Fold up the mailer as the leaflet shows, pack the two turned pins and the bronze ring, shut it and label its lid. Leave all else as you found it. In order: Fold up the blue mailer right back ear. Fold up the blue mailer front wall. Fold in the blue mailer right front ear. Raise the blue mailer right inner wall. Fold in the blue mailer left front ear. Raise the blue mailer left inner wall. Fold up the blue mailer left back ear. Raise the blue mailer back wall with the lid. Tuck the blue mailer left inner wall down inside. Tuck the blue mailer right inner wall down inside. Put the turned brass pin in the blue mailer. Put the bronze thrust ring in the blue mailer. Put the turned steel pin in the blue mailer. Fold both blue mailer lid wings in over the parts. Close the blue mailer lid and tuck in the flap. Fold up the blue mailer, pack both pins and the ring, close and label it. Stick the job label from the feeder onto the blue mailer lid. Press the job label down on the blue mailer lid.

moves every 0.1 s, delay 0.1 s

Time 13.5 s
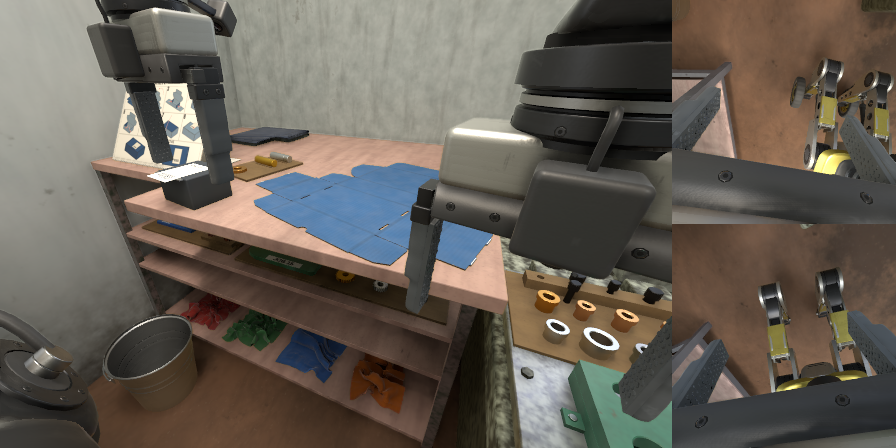C529 R528539280500600500580500440110e588495242 L461523323500600500580500440110e406486280 E537528

hold
R500499500 L500499500
R500495500e500495500 L500495500e500495500
R500489500e500489500 L500489500e500489500
R500484500e500484500 L500484500e500484500
R500480500e500481500 L500481500e500481500
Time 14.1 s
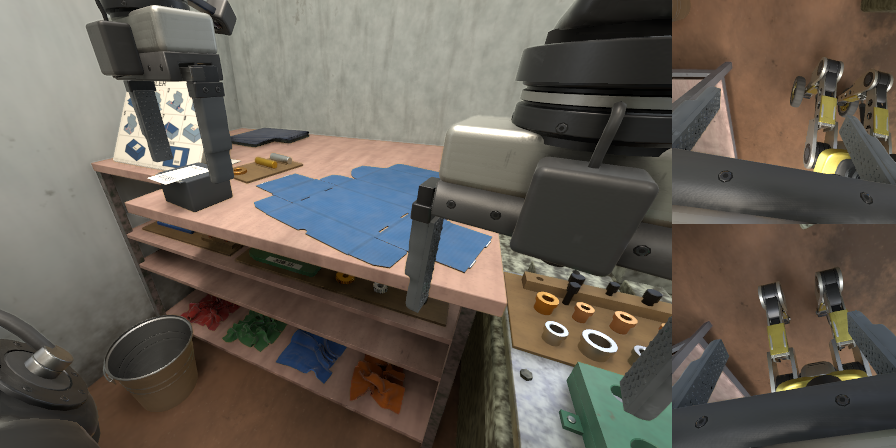C529 R528538280500600500580500440110e587494242 L461522323500600500580500440110e406485280 E537528

R500476500e499478500 L500477500e501478500
R500474500e499477499 L500474500e501477500
R500477500e499478500 L500476500e501478500
R500479500e500479500 L500479500e500479500
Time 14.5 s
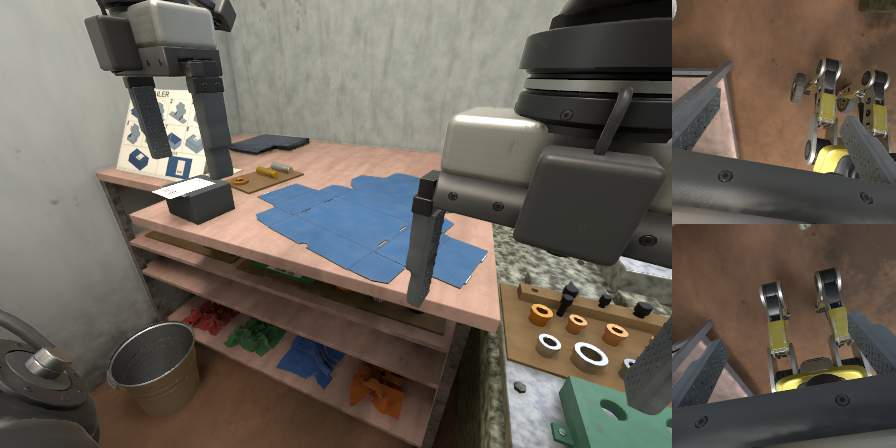C529 R528537280500600500580500440110e587494242 L461521323500600500580500440110e406484280 E537528

R500480500e500479500 L500480500e500479500
R500479500e500479500 L500479500e500479500
R500480500e500480500 L500480500e500479500
R500480500e500480500 L500479500e500479500
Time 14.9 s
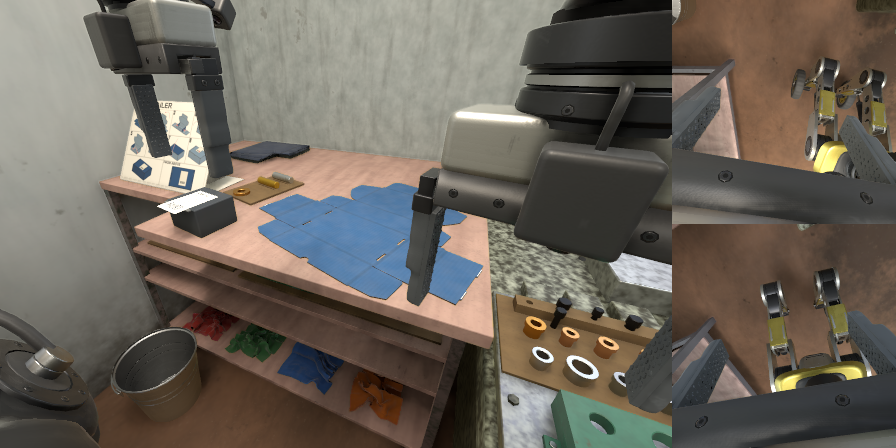C529 R528537280500600500580500440110e587494242 L461521323500600500580500440110e406484279 E537528

R500481500e500480500 L500480500e500480500
R500481500e500480500 L500481500e500480500
R500480500e500480500 L500480500e500480500
R500480500e500480500 L500480500e500480500
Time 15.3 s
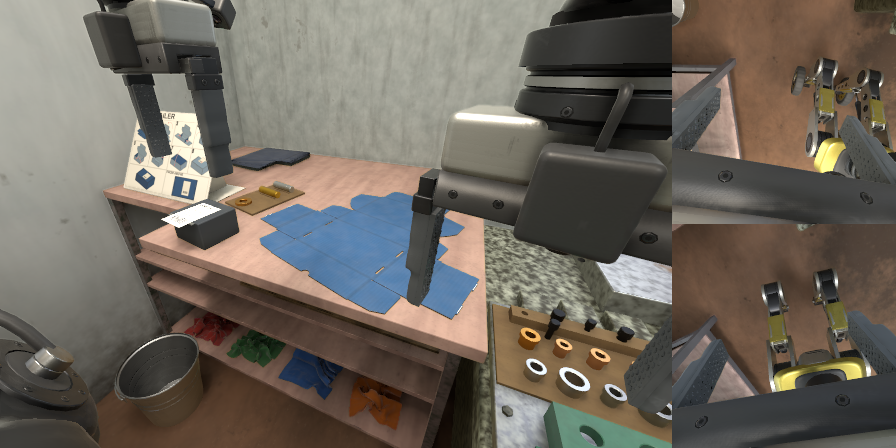C529 R528537280500600500580500440110e587494242 L461521323500600500580500440110e406484279 E537528

R500479500e500480500 L500479500e500480500
R500479500e500479500 L500479500e500480500
R500479500e500479500 L500479500e500479500
R500480500e500479500 L500481500e499479500
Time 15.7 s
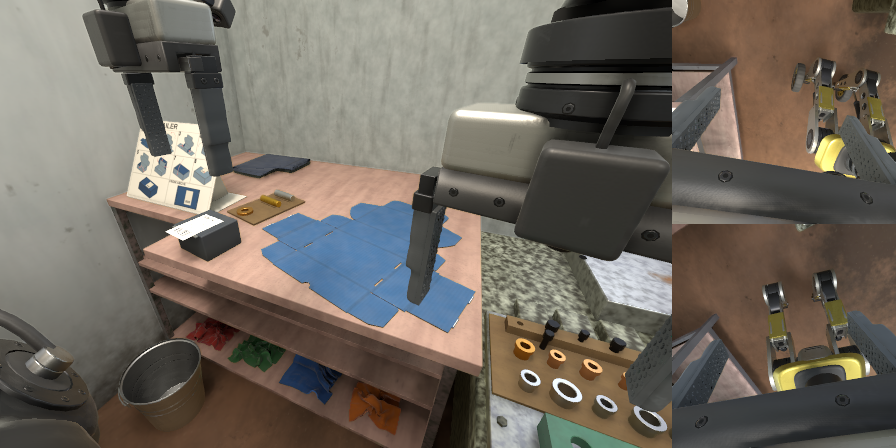C529 R528537280500600500580500440110e587493242 L461521323500600500580500440110e406484279 E537528

R500479500e500479500 L500479500e500479500
R500480500e500480500 L500479500e500480500
R500480500e500480500 L500480500e500480500
R500481500e500480500 L500481500e500480500
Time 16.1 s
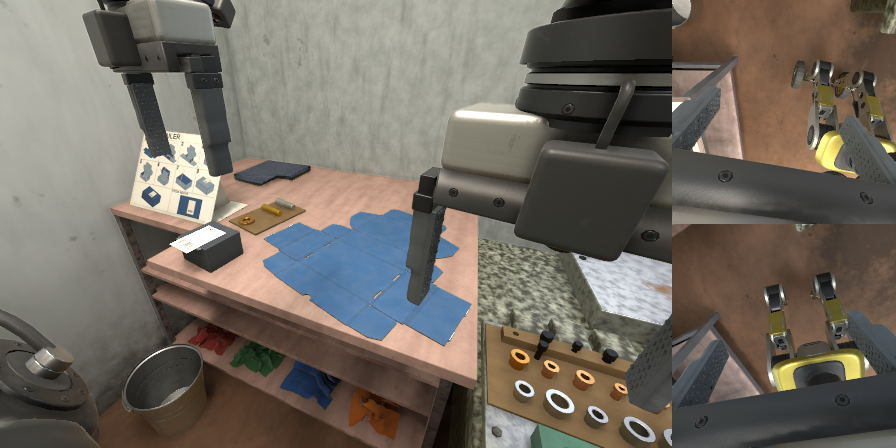C529 R528537280500600500580500440110e587494242 L461521323500600500580500440110e406484279 E537528

R500482500e501481500 L500482500e499481500
R500486500e502482501 L500486500e498482501
R500492500e502488501 L500492500e498488501
R500497500
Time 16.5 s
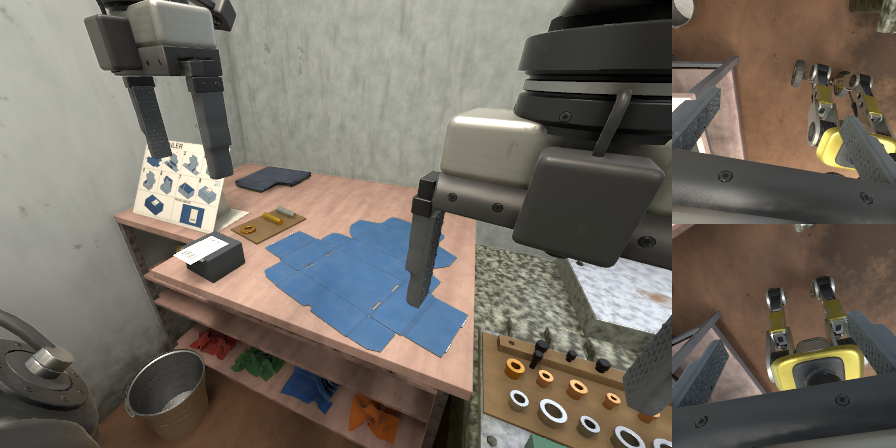C529 R527538280500600500580500440110e588495242 L461523323500600500580500440110e405485280 E537528

hold
hold
hold
L500499500
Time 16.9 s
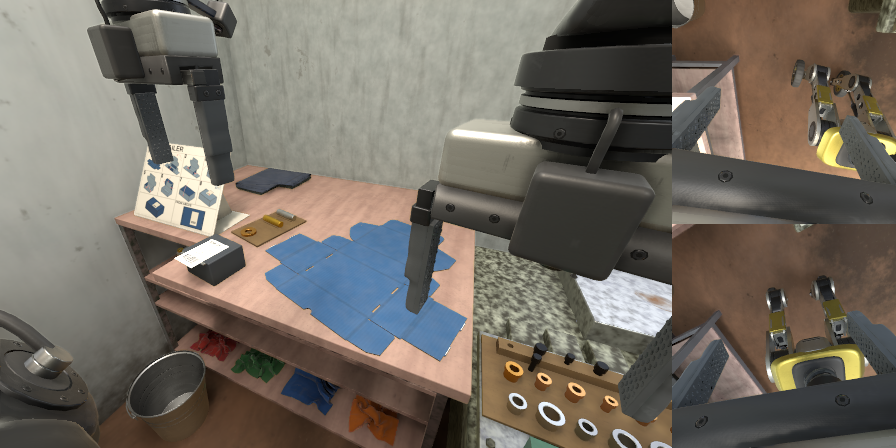C529 R528539280500600500580500440110e588495242 L461523323500600500580500440110e405486280 E537528

B500500501
B500500506
B500500514
B500500524
L499500500 B500500534
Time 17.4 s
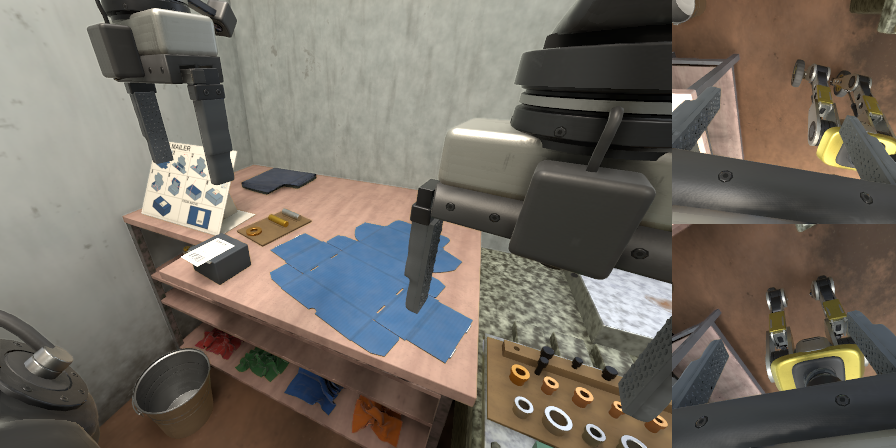C529 R527539280500600500580500440110e587495242 L461523323500600500580500440110e405486280 E537528

B500500543
B500500551
B500500559
R499500500 L499500499 B500500566
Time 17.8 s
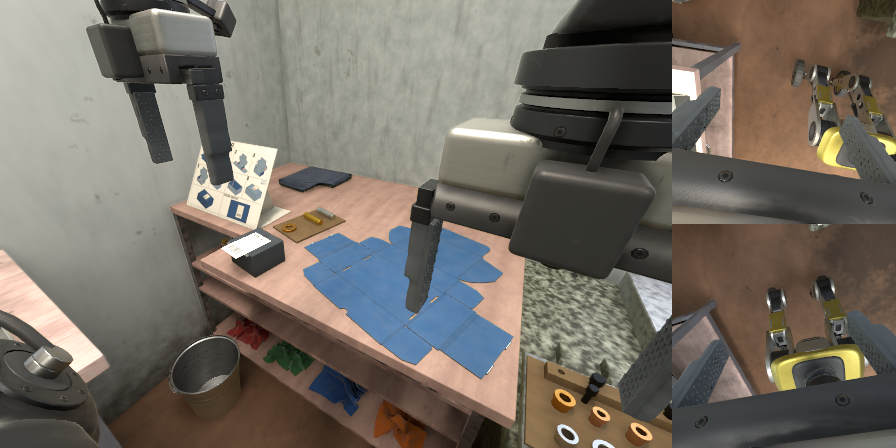C529 R527539280500600500580500440110e587495242 L461523323500600500580500440110e405486280 E537528

B500500571
B500500575
B500500579
B500500582
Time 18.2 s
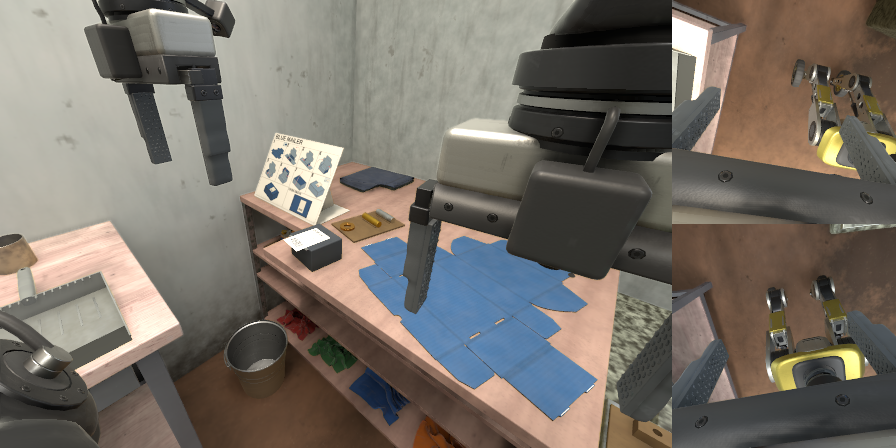C529 R527539280500600500580500440110e587495242 L460523322500600500580500440110e405486279 E537528

B500500583
B500500582
B500500580
L500499500 B500500578
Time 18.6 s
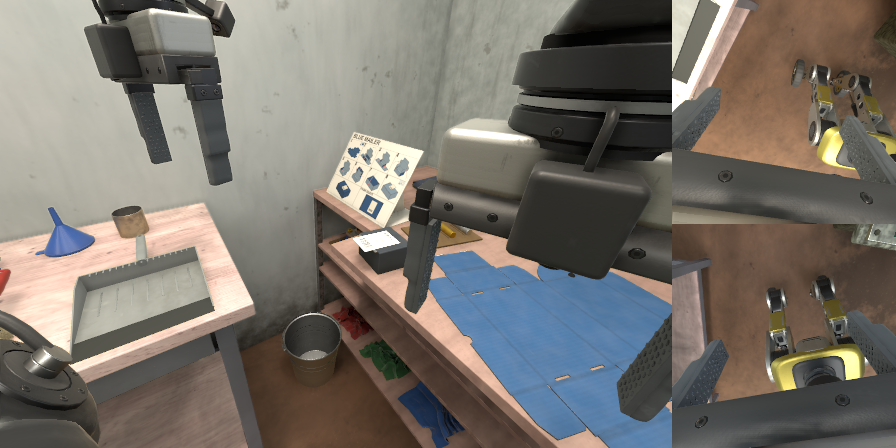C529 R527539280500600500580500440110e587495242 L460523322500600500580500440110e405486279 E537528

B500500575
B500500570
B500500564
B500500557
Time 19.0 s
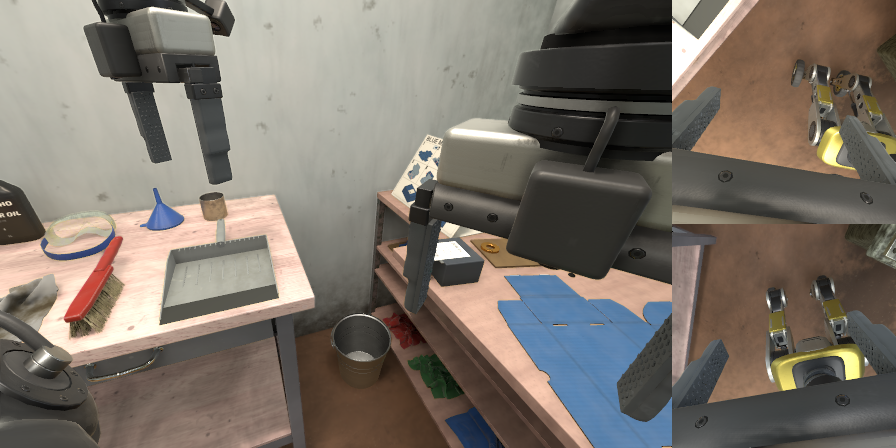C529 R527539280500600500580500440110e587495242 L460523322500600500580500440110e405486279 E537528

B500500549
L501500500 B500500540
B500500531
R501500500 B500500522
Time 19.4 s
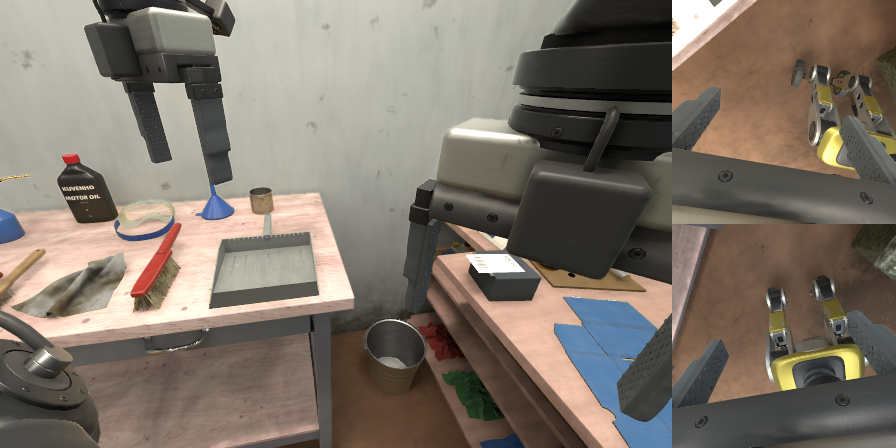C529 R527539280500600500580500440110e587495242 L461523322500600500580500440110e405486280 E537528

B500500513
L501500501 B502500504
B508500500
B518500499
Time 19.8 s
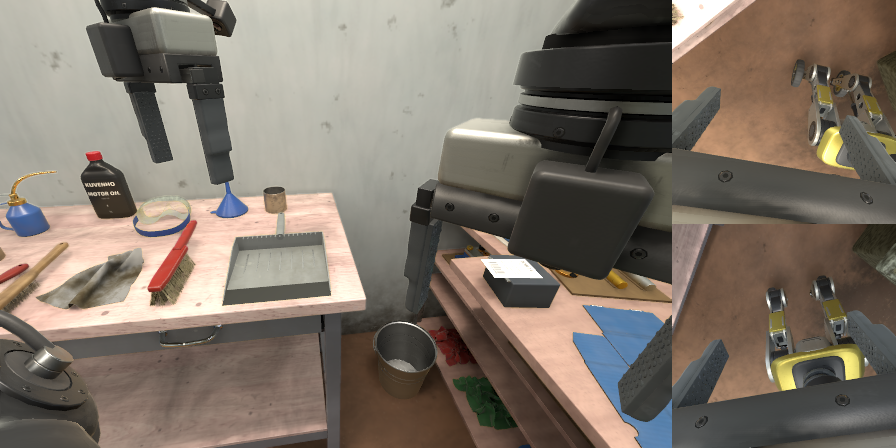C529 R527539280500600500580500440110e588495243 L461523323500600500580500440110e406486280 E537528

B529500500
B539500501
L501501501 B548500501
R501500501 B555500501
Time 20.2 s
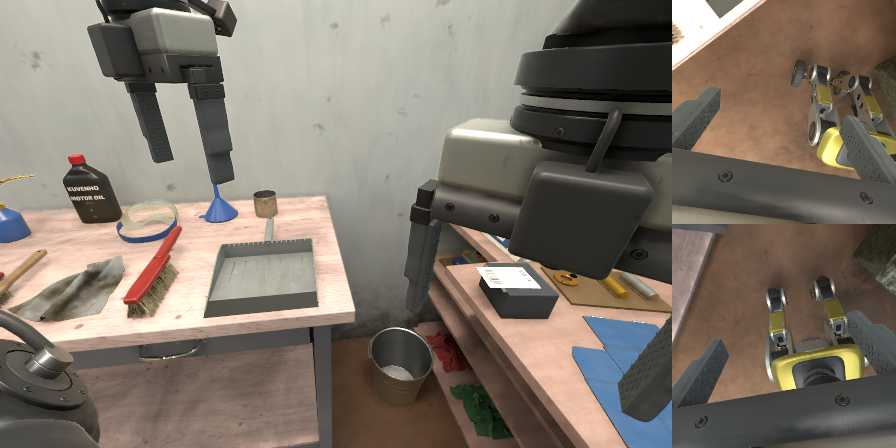C529 R527539280500600500580500440110e588495242 L461523323500600500580500440110e406486280 E537528

B561500501
B565500501
B568500501
B569500501
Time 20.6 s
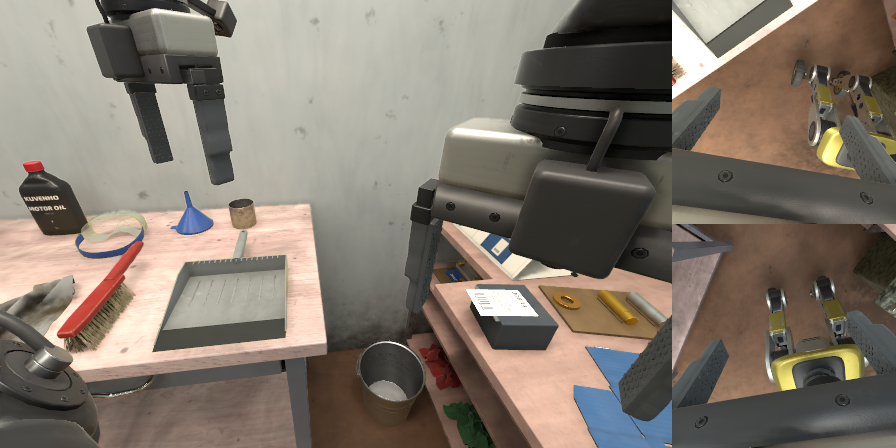C529 R528539280500600500580500440110e588495242 L461523323500600500580500440110e405486280 E537528

B568500501
B566500501
B563500501
B558500501
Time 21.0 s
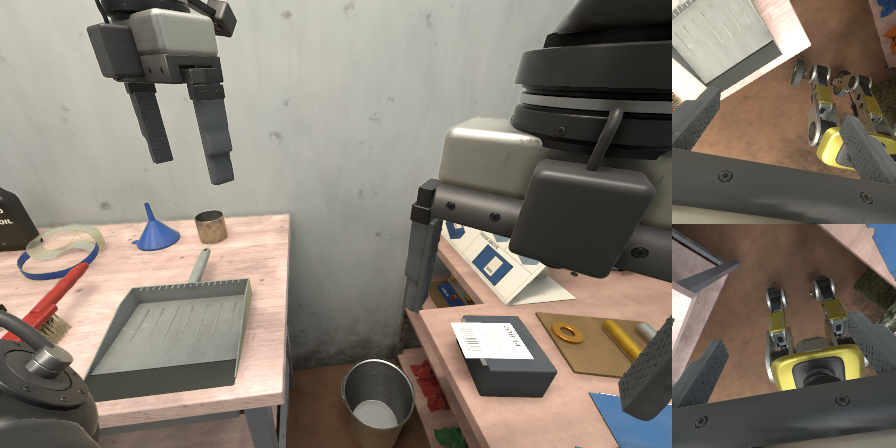C529 R528539280500600500580500440110e587495242 L461523323500600500580500440110e405486280 E537528

B551500501
B543500501
B534500500
B524500500
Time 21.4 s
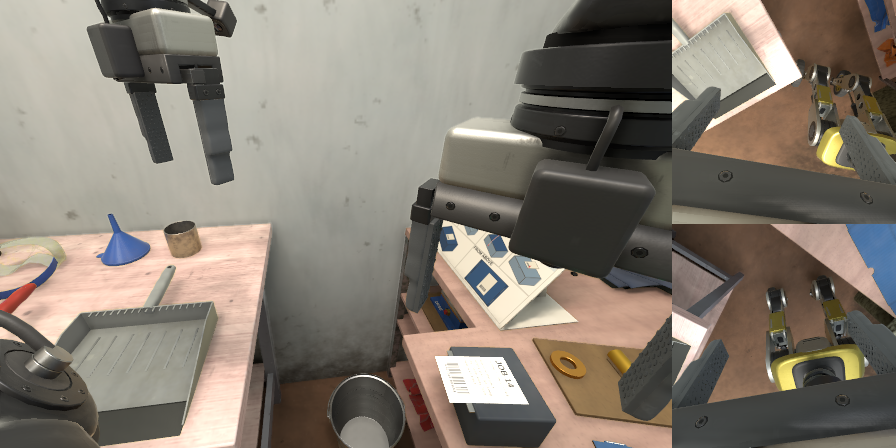C529 R527539280500600500580500440110e587495242 L461523323500600500580500440110e405486279 E537528

B513500500
B504500499
B500500493
B500500483
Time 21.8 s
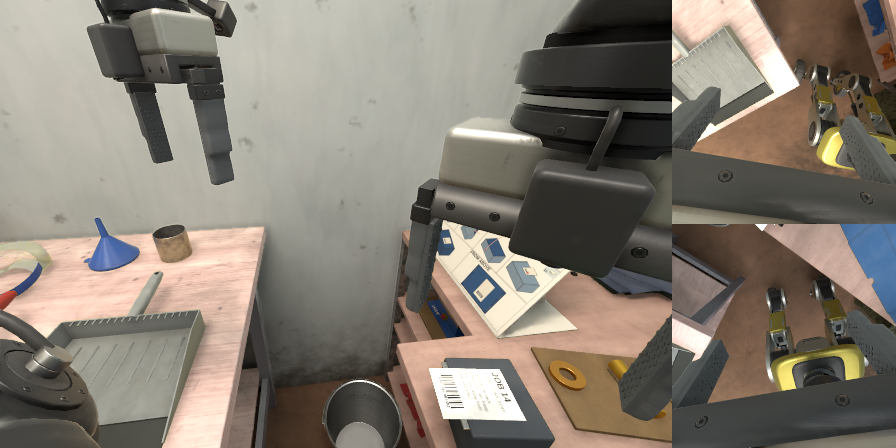C529 R528539280500600500580500440110e588495242 L461523323500600500580500440110e406486280 E537528

B500500472
L502500501 B500500463
B500500454
B501500445
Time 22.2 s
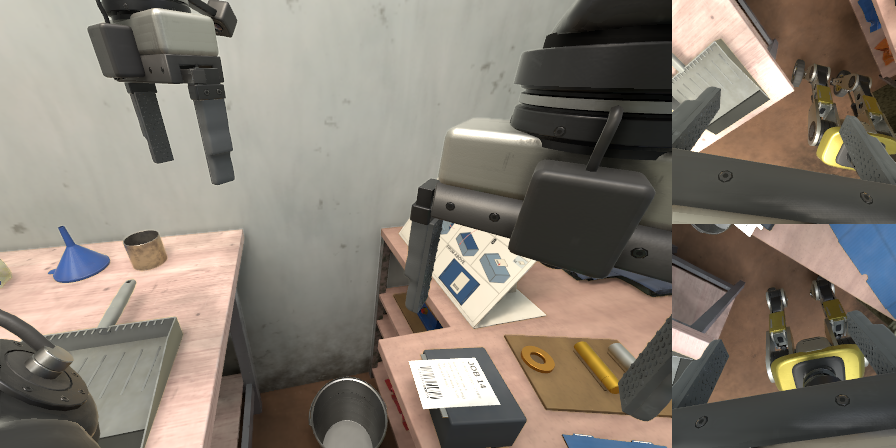C529 R528539280500600500580500440110e588495242 L461523323500600500580500440110e406486280 E537528

R501500500 B501500438
B500500432
L501500500 B500500426
R500500499 B500500422
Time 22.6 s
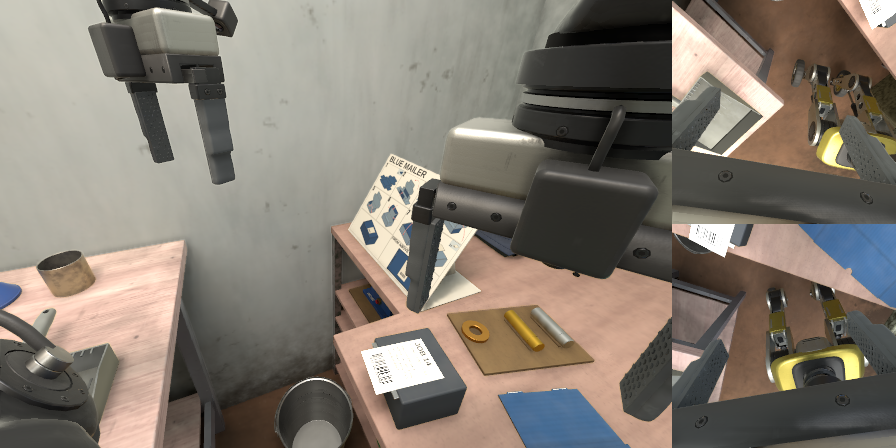C529 R528539280500600500580500440110e588495242 L461523323500600500580500440110e406486280 E537528

B500500420
B500500419
B500500418
B500500419
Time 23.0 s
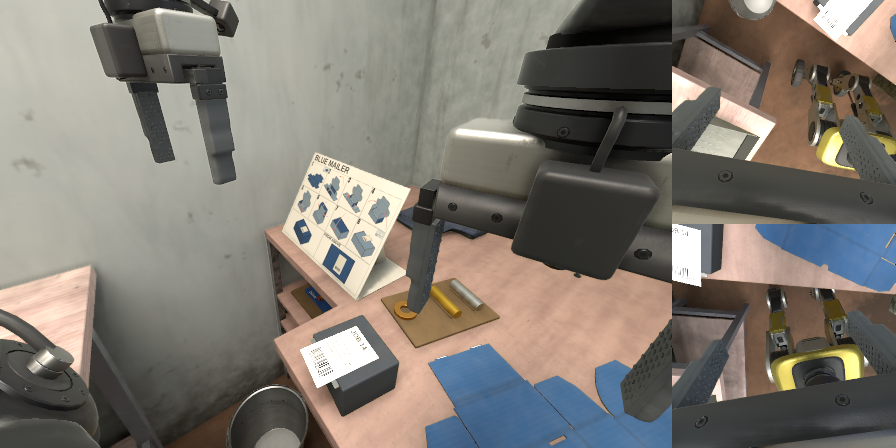C529 R528539280500600500580500440110e588496242 L461523323500600500580500440110e406486280 E537528

B500500422
B500500426
B500500431
B500500437
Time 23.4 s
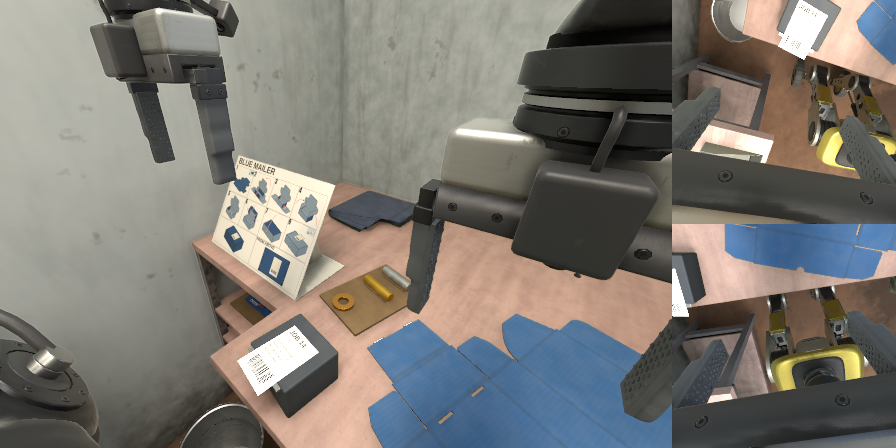C529 R528539280500600500580500440110e588496242 L461523323500600500580500440110e406486280 E537528

B500500444
L499500500 B500500453
B500500462
B500500471
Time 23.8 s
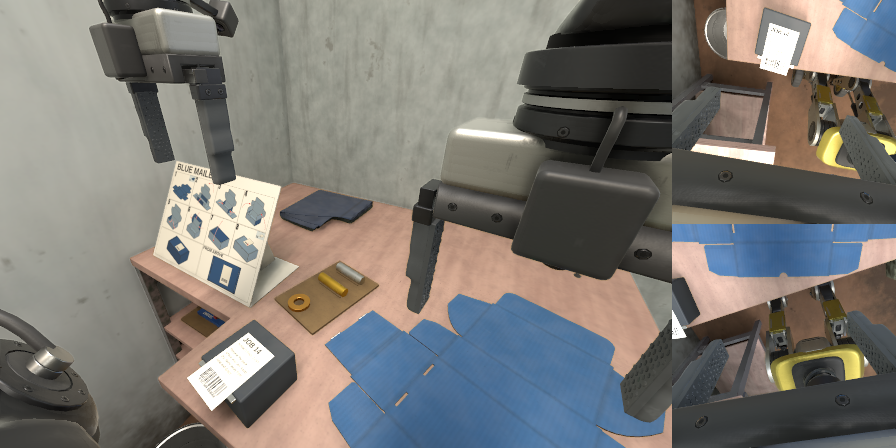C529 R528539280500600500580500440110e588496242 L461523323500600500580500440110e406486280 E537528

B500500481
R499500500 L499500500 B500500491
hold
hold
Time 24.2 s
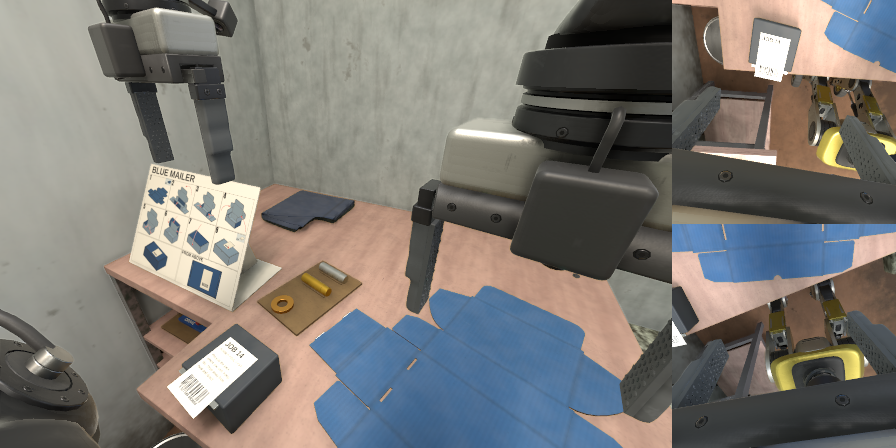C529 R528539280500600500580500440110e588495242 L461523323500600500580500440110e406486280 E537528

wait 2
E495503
E474515
E442532
E410550
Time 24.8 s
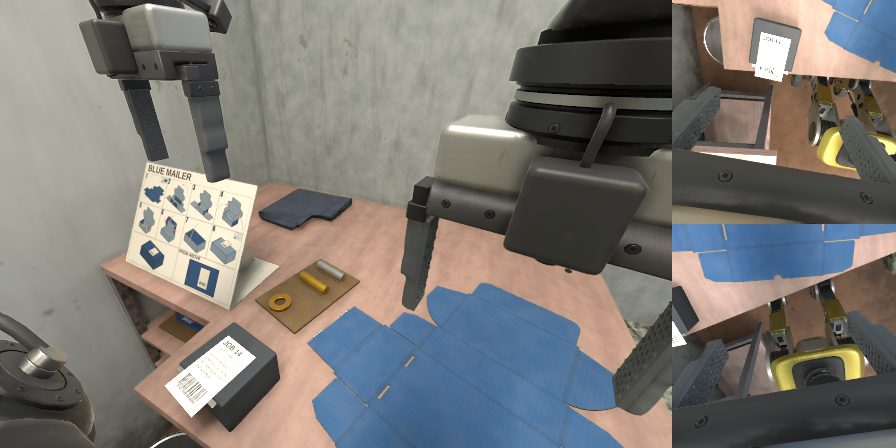C530 R525538282500600500583500444110e587495247 L456522321500600500583500445110e403485275 E534530

E390561
E389561
E408551
E441532
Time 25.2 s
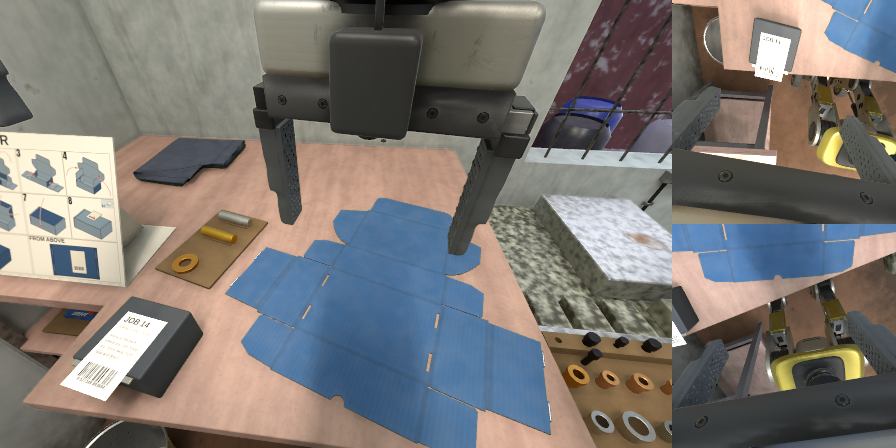C544 R499533289500600500599500485110e570489284 L420517295500600500599500485110e392480231 E509544

hold
hold
hold
hold
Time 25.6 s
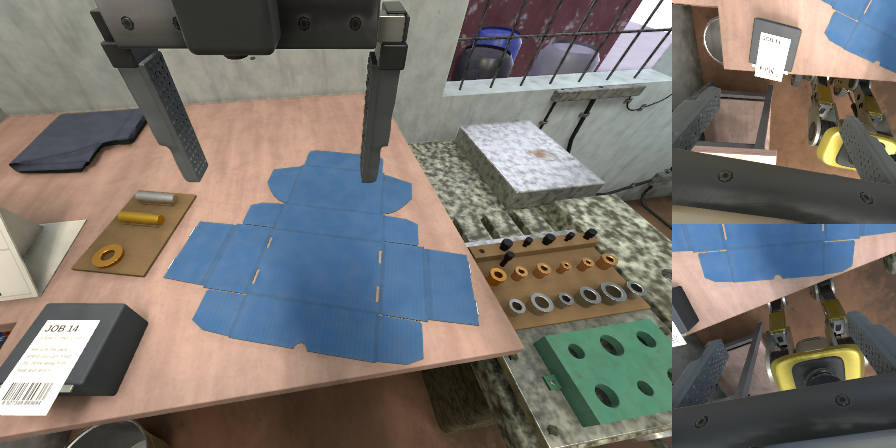C549 R490531289500600500600500500110e561488295 L411515284500600500600500500110e393478216 E500549

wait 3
R499500501
R498501503501500501500
R496502506503499503500
R494502510504499504500
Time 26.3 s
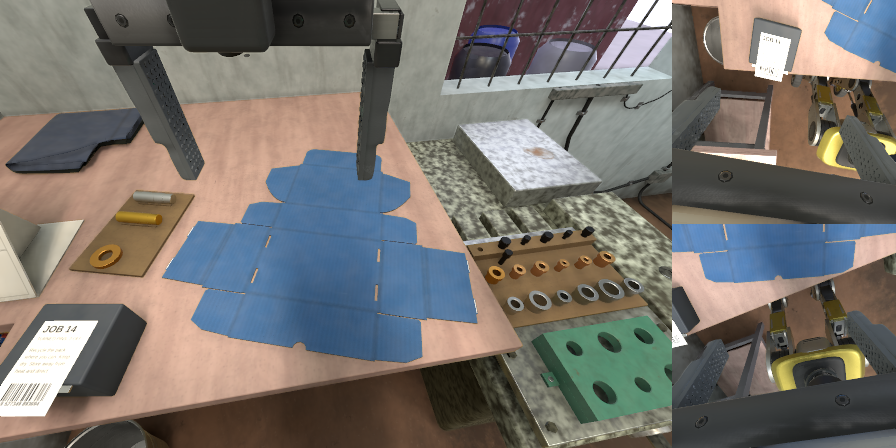C549 R490531290499600501600501500110e561488295 L411515283500600500600500500110e393478216 E500549

R492502513505499506500
R490503517507498507500
R489502521509497508500
R487501524511496509500
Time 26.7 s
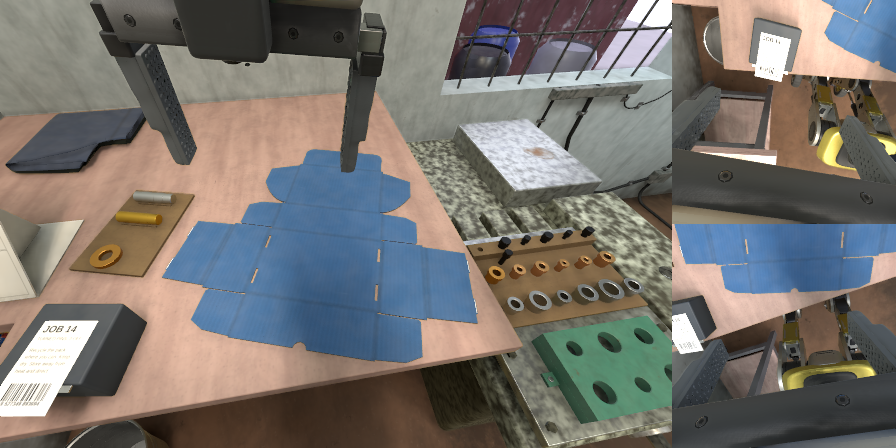C549 R486532297490599510599510503110e563490296 L411515283500600500600500500110e393478216 E500549

R485500526512496510500
R484498529514495511500
R483496532516494512500
R483493533517493512500
